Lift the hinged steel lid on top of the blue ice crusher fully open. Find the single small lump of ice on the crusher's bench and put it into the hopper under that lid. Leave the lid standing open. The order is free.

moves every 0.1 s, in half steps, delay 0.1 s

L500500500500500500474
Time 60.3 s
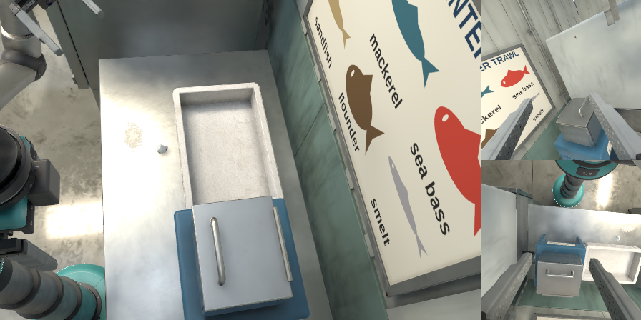C564 R455619285499600500483500599080e423594238 L447632371572506430432531433080e397695400

L505510493504502502500
L513526484509502504500
L524546469518504509500
L533566455524508514500
L539578447527510513500
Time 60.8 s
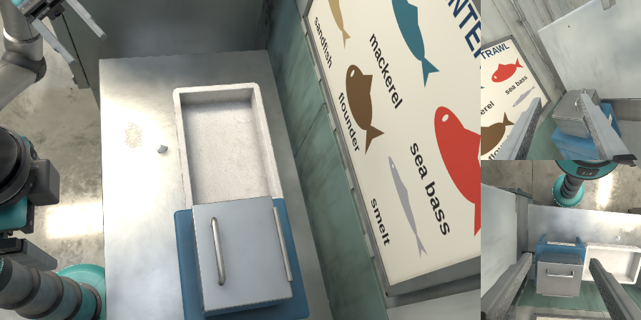C564 R455619285499600500483500599080e423594238 L451639366569516430429534438054e397696400

L541582443530512512500
L541582441530512512500
L540578439528510511500
L541576437527510509500
L542574435526510506500
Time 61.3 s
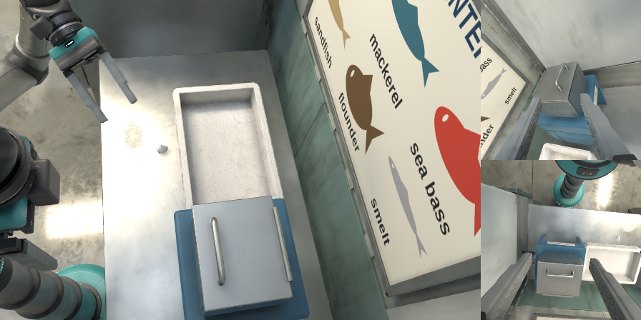C564 R455619285499600500483500599080e423594238 L463662349558543431419539456054e398696399

L544572434524510504500e533500492
L544570434523510503500e543504485
L543568431522508500500e550508479
L544564429520506498500e553514472
L546560426517506496500
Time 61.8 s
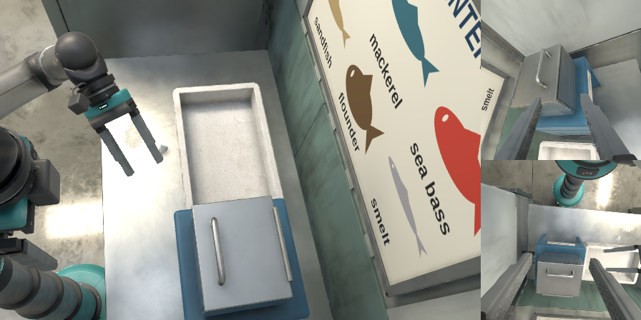C564 R455619285499600500483500599080e423594238 L475682331551560438415544473054e407697396

L546558424516506493500
L544554425515504491500
L543548427513502488500
L535536441509502489500
L524524458506500492500
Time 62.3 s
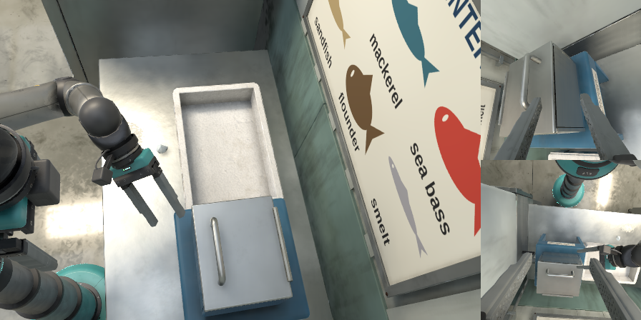C564 R455619285499600500483500599080e423594238 L486697311552565444417553484054e421702385

L514512476
L506504492501500498500
hold
hold
L503500499
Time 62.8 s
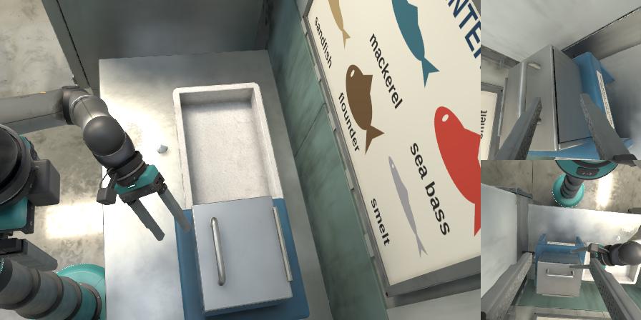C564 R455619285499600500483500599080e423594238 L489700307554564445419556486054e424704380

L518504492
L536510487502498501500
L543518479504496502500
L542524476
L533524477
